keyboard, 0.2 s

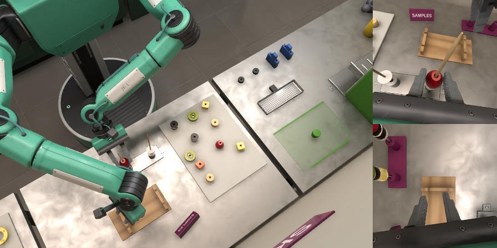R -181 1024 112, -25 94 -23, -69 -1 73, 30. L -195 1031 289, 39 71 -59, -84 0 -55, 33. Base. Camera 1936, 2 92 39, 100 -2 0

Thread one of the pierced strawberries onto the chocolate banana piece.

L> z8
